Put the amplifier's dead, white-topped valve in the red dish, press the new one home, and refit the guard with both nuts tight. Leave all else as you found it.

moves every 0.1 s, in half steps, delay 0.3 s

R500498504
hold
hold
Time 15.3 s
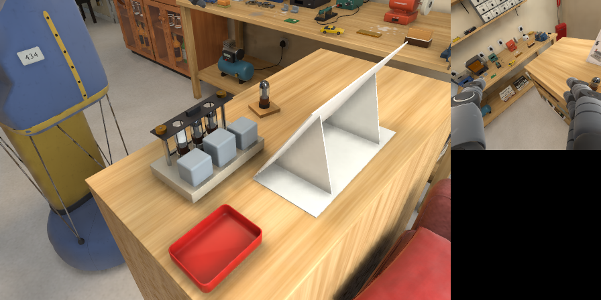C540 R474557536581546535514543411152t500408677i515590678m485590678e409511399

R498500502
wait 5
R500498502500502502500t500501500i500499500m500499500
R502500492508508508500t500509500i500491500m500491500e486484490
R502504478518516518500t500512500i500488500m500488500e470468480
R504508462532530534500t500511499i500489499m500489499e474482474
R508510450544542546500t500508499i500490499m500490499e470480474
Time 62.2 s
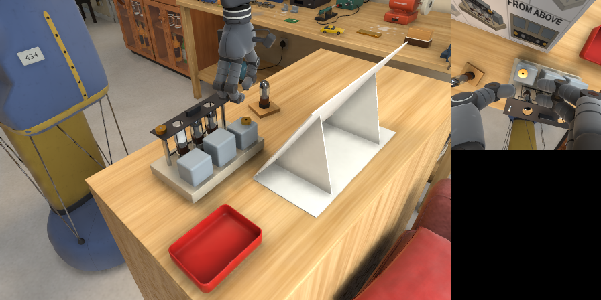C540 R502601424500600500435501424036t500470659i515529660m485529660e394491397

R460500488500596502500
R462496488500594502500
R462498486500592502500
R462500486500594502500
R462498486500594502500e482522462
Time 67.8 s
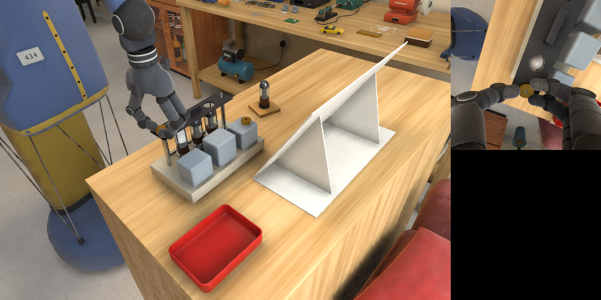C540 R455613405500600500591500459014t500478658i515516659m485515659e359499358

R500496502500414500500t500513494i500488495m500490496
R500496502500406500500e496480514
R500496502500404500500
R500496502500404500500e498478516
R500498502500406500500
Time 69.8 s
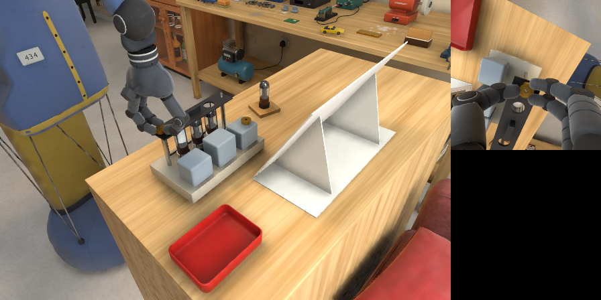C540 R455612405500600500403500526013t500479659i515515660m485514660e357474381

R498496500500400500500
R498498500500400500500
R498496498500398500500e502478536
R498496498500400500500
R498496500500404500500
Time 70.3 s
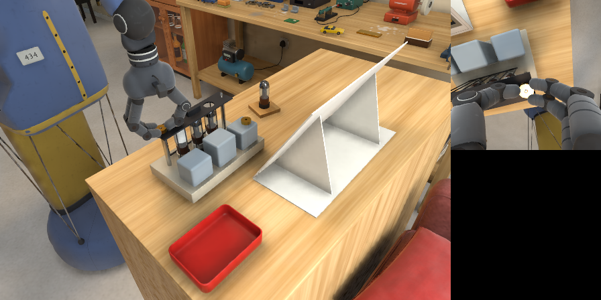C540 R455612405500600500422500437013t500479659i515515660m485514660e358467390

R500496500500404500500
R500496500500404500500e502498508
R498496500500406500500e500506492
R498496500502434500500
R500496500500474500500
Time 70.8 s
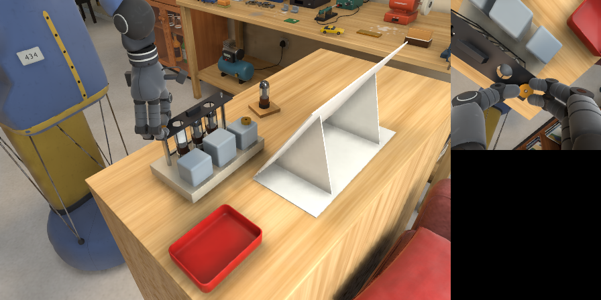C540 R455612405500600499505499400013t500478659i515514660m485514660e359462399

hold
hold
R500498500500504500500t500509496i500493497m500494497e502512480
R500498500500510500500t500502499i500498499m500498499e500520464
R500498500500526500500t500499500i500501500m500501500e498532444
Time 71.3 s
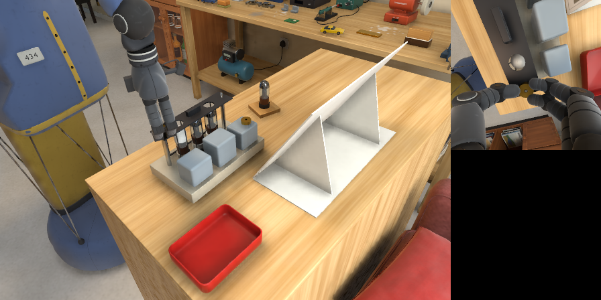C540 R455612405500600500543500410013t500478659i515515660m485514660e359462399

R500498502500544500500t500498500i500502500m500502500e498536442
R498498502500570500500t500497500i500504500m500504500
R500498504500590500500t500496500i500507500m500507500
R500498504500598500500t500496500i500509500m500508500
R500498502500600500500i500506500e504528468
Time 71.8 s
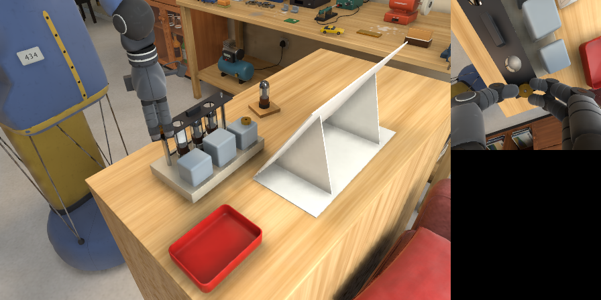C540 R455612405500600500519500402018t500475659i515516661m485515660e357469387

R498498502498598500500t500501499i500502499
R500496504498600500500t500503499
R500498504500600500500
R500498502500600500500t500502500e506532468
R500498504500600500500
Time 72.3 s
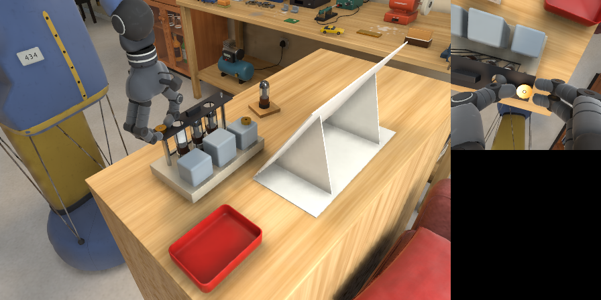C540 R455612405501600500433500425029t500472659i515524660m485524660e357476378

R500498504500598500500e506528474
R498498502500600500500
R500498504500600500500
R500498504500598500500e506530478
R500498502500600502500
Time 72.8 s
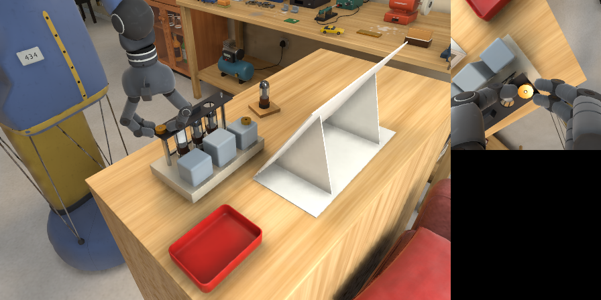C540 R455612405501600500400500510027t500474658i515524660m485524660e357483370

R500496504500598500500e506528480
R500498504500600500500
R498498502500598500500e506528480
R500498502500600500500
R500498504500600502500e508528484
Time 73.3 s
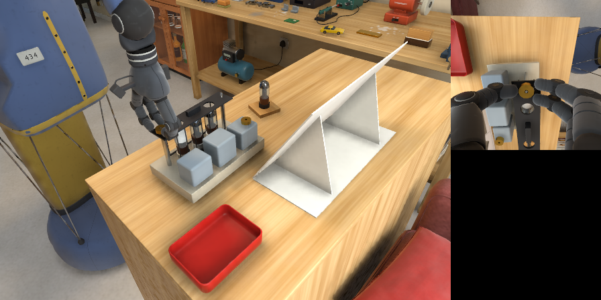C540 R455612405501600500449500586027t500474658i515524660m485524660e358491364

R500498504500598502500
R498498504498596500500e506526484
R498498502498596500500
R500498502500594500500e504524484
R500500502500594500500
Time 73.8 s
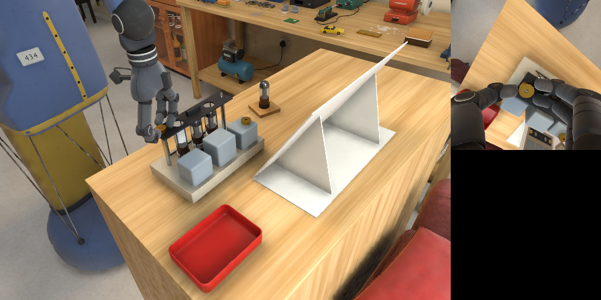C540 R455612405500600500539500592027t500475658i515524660m485524660e359497359

R500496504500594500500e504522486
R498498504500596500500
R500498504500594500500e504522488
R500498502500594500500
R500496502500588500500
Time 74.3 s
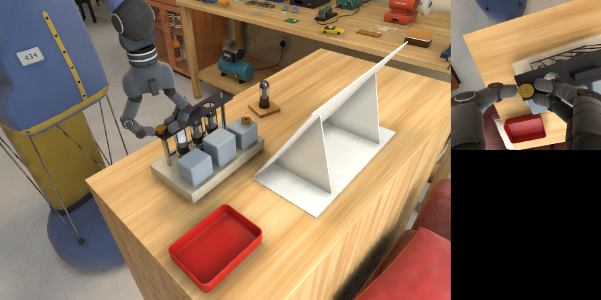C540 R455612405500600500597500526027t500475658i515524660m485524660e360503355

R500498502500554500500
hold
R500496504498502500500
hold
R498498504500500500500
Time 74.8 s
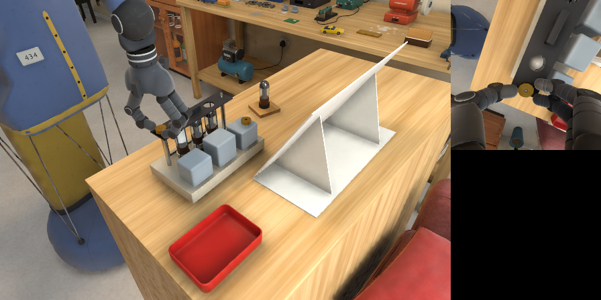C540 R455612405500600500591500459027t500474658i515524660m485524660e360507353

hold
R500498502t500504500i500496500m500496500e500496502
Rm500495500e498488506
Rt500501500i500496500m500495500e498486508
Rt500499500i500496501m500495500
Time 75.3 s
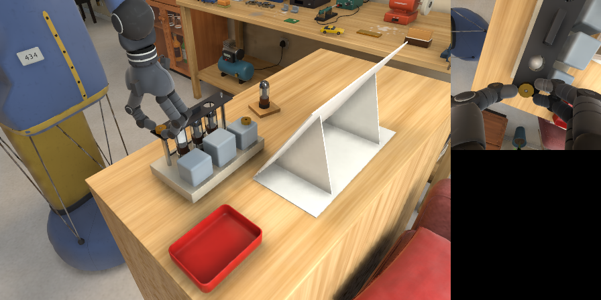C540 R455612405500600500591500459026t500475658i515524660m485524660e360506354

Ri500496501m500495500
Ri500495500m500495500
Ri500495500m500495500
Rt500502500i500499500m500499500
Rt500505498i500498498m500498498
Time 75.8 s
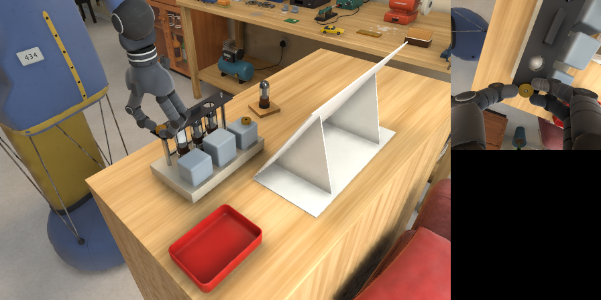C540 R455612405500600500591500459019t500475659i515517661m485516660e360504355

Rt500508496i500495497m500496497
R498500504500498500500t500510495i500493496m500494496
R500498502500484500500
R500496502500464500500t500509497i500492497m500493497
R500496502500438500500e498488506
R500498502500416500500
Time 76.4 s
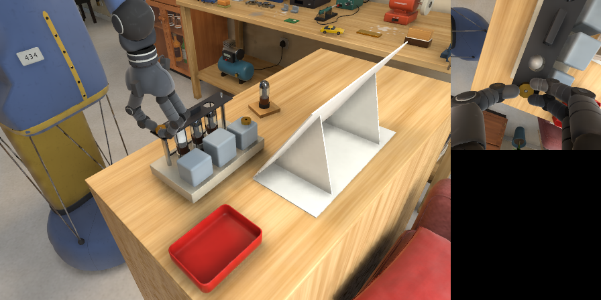C540 R455612405500600500593500463015t500478658i515516660m485514659e360504355

R500498502500406500500e498480512
R498498502500404500500
R498498502500404500500e498480514
R498498502500406500500
R498498504500404500500
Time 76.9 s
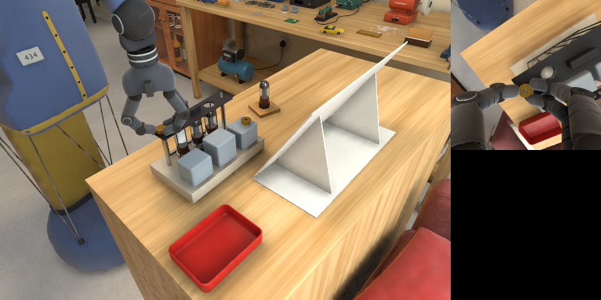C540 R455612405500600500593500537014t500478658i515516660m485514660e359499358

R498498502500402500500e498480514
R498498502500404500500
R498498504500404500500e498478516
R498498502500406500500
R496498502500404498500e496478516
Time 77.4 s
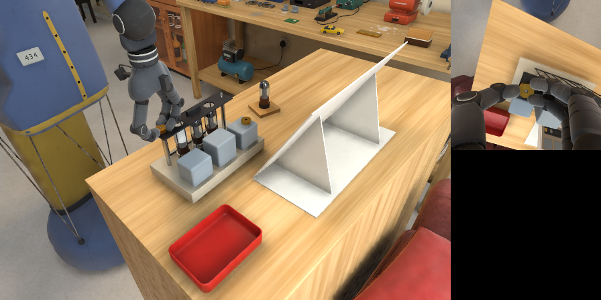C540 R455612405500600500528500596014t500478658i515516660m485514660e359493362

R496498502500402498500
R496498502500404500500
R496498502500404500500e500478522
R496498502500402500500
R496496502500400498500
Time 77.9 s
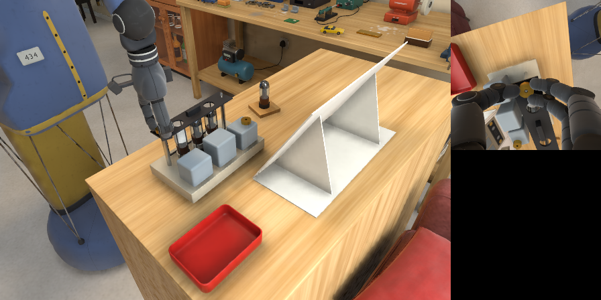C540 R455612405500600500441500581014t500478659i515516660m485514660e358486367

R498498500500400498500e498476522
R498498500500400500500
R498498500500400500500
R498498500500402500500e498478526
R498498500500402498500
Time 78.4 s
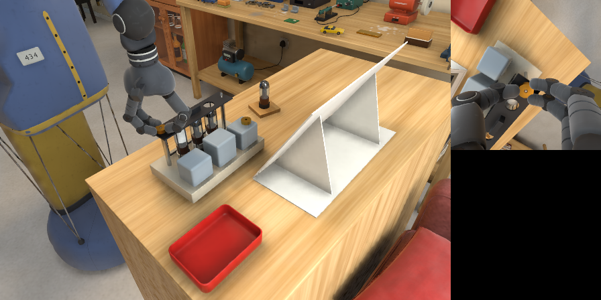C540 R455612405500600500400500499014t500478659i515515660m485514660e358478375

R498496500500400500500e500476528
R498498500500400500500
R498498500500400500500e502476532
R498496500500400500500
R498498502500402500500
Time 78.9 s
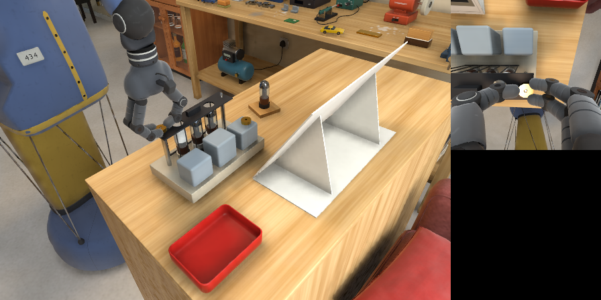C540 R455612405500600500442500418014t500478659i515515660m485514660e357471383

R498498502500400500500e504478534
R498496502500402500500
R498496502500432500500
hold
hold
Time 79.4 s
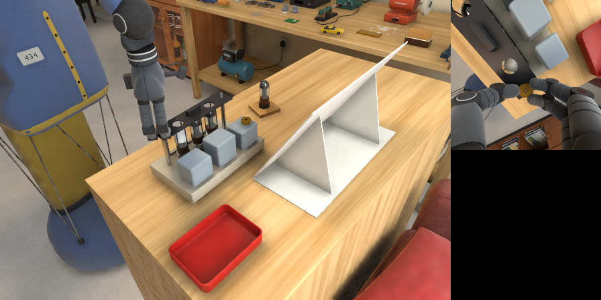C540 R455612405500600499532500405014t500478659i515515660m485513660e358464394

hold
R498498502500504500500t500505497i500495497m500496498
R498498502500510500500t500501500i500499500m500499500e500516474
R498498502500526500500t500499500i500501500m500501500e498534446
R498498502500544500500t500497500i500502500m500502500e498540442
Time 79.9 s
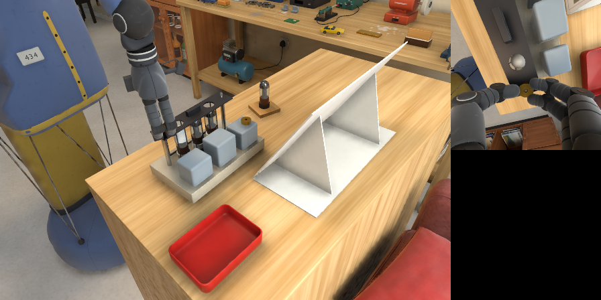C540 R455612405500600500542500409014t500478659i515515660m485514660e358464394

R500498502500568500500t500496499i500504499m500503499
R500498504500590500500t500495500i500508500m500508500
R500498504498598500500t500496500i500508499m500508500
R500500504498600500500t500499500i500504500e506528468
R500498504500598500500t500503500
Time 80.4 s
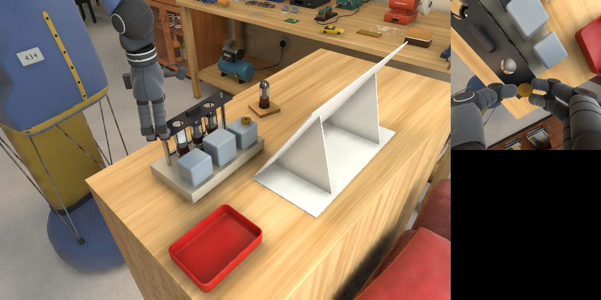C540 R455612405500600500493500400024t500473659i515520660m485518660e357472382

R500498504500598500500
R500498502500598500500e504528472
R500498502500600500500
R500496502498600500500
R500498502498598500500e508530476
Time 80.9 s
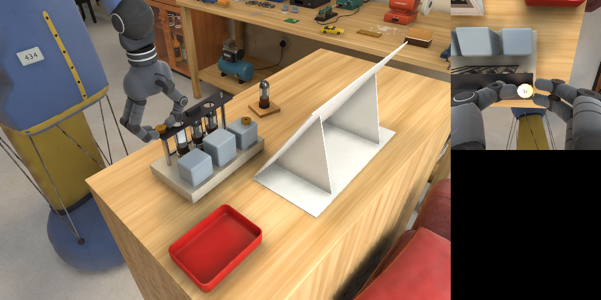C540 R455612405500600500415500447028t500474659i515524660m485524660e357479374

R500498504500600500500
R500498504500598500500e506528476
R498498502500600500500
R500498502500598500500e506528480
R500498504500598500500
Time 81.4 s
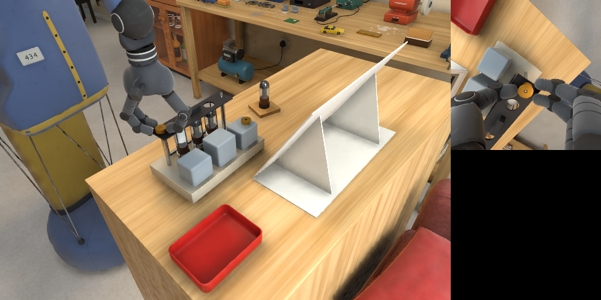C540 R455612405500600500407500537027t500474659i515524660m485524660e357487367

R500498504500598502500
R500498502500600500500e506528482
R500498502500598500500
R498496504500596500500
R500498504500594500500e508524486
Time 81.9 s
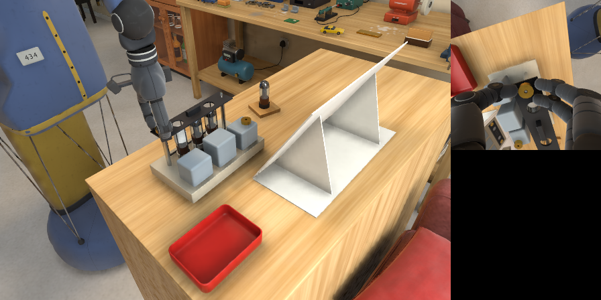C540 R455612405500600500476500597027t500474659i515524660m485524660e358494361

R500498502500594500500
R500498504500594500500
R498500502500594502500e506524488
R500498502500594500500
R500496504498594500500
